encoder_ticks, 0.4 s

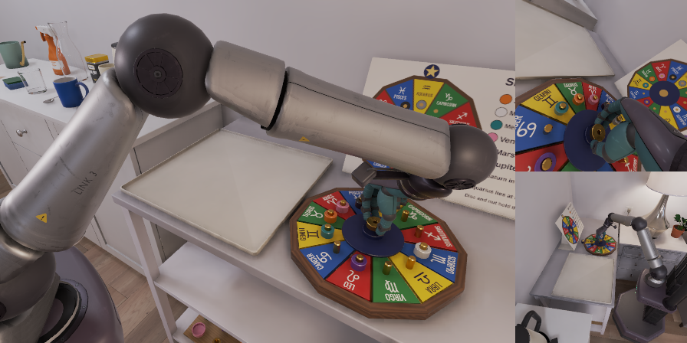R joints 31 47 -12 63 47 77 -104, 583 -256 61, -1 0 -100, 63 77 -1, 25, tips 15 26 125, 24 66 126, 6 66 125, -9 40 60, -21 39 54. Torso joints 470. Base. Camera 133 -420 462, 56 62 -55, 73 -69 -3
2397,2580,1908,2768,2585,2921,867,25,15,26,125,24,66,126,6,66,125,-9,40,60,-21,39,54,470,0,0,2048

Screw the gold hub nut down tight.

2210,2428,1756,3058,2653,2469,1329,10,15,34,123,23,63,125,6,65,124,-10,41,58,-21,40,53,470,0,0,2048
